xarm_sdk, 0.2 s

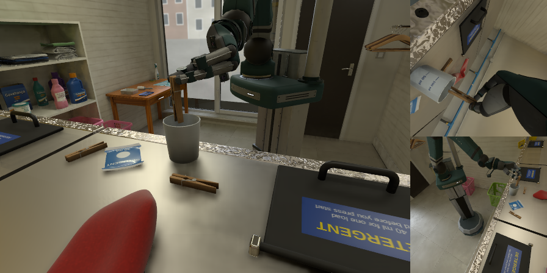R 537 472 1429, 95 16 -28, -15 99 7, 0, tips 16 37 125, 15 60 126, 7 44 67. Camera 637 801 1489, -35 -84 -42, -92 40 -2
arm.set_servo_cartesian([537.0, 472.3, 1428.9, 165.4, 73.0, 174.4])
arm.set_gripper_position(4)
arm.move_thumb(16.3, 36.6, 124.7)
arm.move_index(15.5, 60.1, 125.8)
arm.move_middle(6.7, 44.1, 66.5)

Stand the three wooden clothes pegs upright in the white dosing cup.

arm.set_servo_cartesian([537.8, 471.9, 1399.7, 165.7, 73.1, 174.4])
arm.set_gripper_position(0)
arm.move_thumb(16.7, 41.6, 123.2)
arm.move_index(16.1, 54.6, 124.4)
arm.move_middle(6.6, 44.1, 66.2)
